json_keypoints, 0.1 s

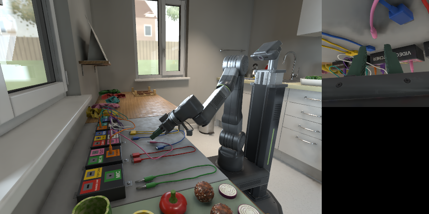R 554 52 794, 62 -40 -67, 54 84 0, 29. Base. Camera 712 714 1103, -27 -93 -25, -96 28 -2
{"arm": {"points": [479.6, 100.8, 874.5, 540.9, 31.8, 794.0, 567.5, 72.9, 793.9]}, "base": [0.0, 0.0, 0.000]}

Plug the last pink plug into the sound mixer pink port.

{"arm": {"points": [479.0, 97.6, 853.1, 543.6, 32.7, 772.6, 566.0, 69.3, 772.5]}}
